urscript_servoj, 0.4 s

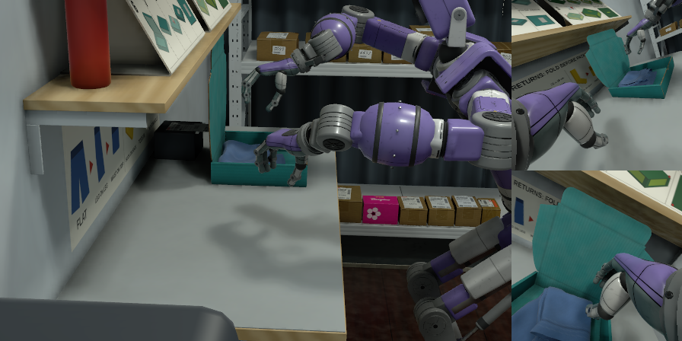R joints 143 39 -99 118 -135 72 -85, 596 -50 160, 35 17 -92, 94 -5 34, 43, tips 15 18 124, 21 76 125, 4 76 125, -12 77 122. L joints 79 88 -41 95 134 -51 -46, 521 362 116, 19 -35 -92, -73 57 -37, 43, tips 15 -17 125, 21 -76 126, 4 -76 126, -13 -77 122. Torso joints 277. Base. Camera 468 1906 655, 6 -94 -33, -100 -7 1
servoj([2.4889, 0.6827, -1.7228, 2.0668, -2.3587, 1.2489, -1.4787]) # right
rq_move(140) # right
set_thumb([0.015, 0.018, 0.124]) # right
set_index([0.021, 0.076, 0.125]) # right
set_middle([0.004, 0.076, 0.125]) # right
set_ring([-0.012, 0.077, 0.122]) # right
servoj([1.3833, 1.5418, -0.7093, 1.6652, 2.3421, -0.8824, -0.7976]) # left
rq_move(140) # left
set_thumb([0.015, -0.017, 0.125]) # left
set_index([0.021, -0.076, 0.126]) # left
set_middle([0.004, -0.076, 0.126]) # left
set_ring([-0.013, -0.077, 0.122]) # left
set_torso([0.277])
set_base([0.000, 0.000, 0.0000])

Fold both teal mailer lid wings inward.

servoj([2.4622, 0.8013, -1.6870, 2.0924, -2.3363, 1.1353, -1.4822]) # right
rq_move(139) # right
set_ring([-0.012, 0.076, 0.122]) # right
servoj([1.3843, 1.5611, -0.7046, 1.7560, 2.1686, -0.7515, -0.4008]) # left
set_thumb([0.015, -0.018, 0.125]) # left
